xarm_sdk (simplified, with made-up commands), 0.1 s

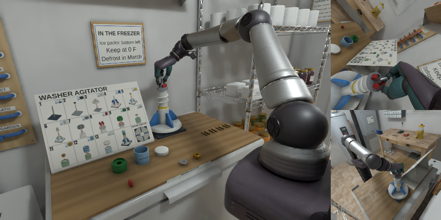R 671 -108 263, 30 7 -95, 21 97 13, 2, tips 16 36 124, 16 59 125, 6 45 62, -10 43 56, -22 42 51. Base. Camera -32 487 432, 71 -63 -33, -67 -74 -4
arm.set_servo_cartesian([670.6, -107.6, 263.1, 172.0, 15.9, 165.7])
arm.set_gripper_position(14)
arm.move_thumb(15.9, 35.5, 124.3)
arm.move_index(16.3, 58.9, 125.4)
arm.move_middle(6.5, 45.3, 62.2)
arm.move_ring(-10.3, 43.1, 56.0)
arm.move_little(-22.0, 42.2, 50.8)
base.move(0.0, 0.0, 0.0)

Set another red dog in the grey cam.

arm.set_servo_cartesian([668.9, -105.3, 259.6, 176.4, 19.5, 167.0])
arm.set_gripper_position(0)
arm.move_thumb(18.1, 52.5, 118.3)
arm.move_index(18.4, 43.1, 119.4)
arm.move_middle(6.5, 45.3, 62.1)
arm.move_ring(-10.6, 42.6, 55.7)
arm.move_little(-21.3, 41.4, 51.4)
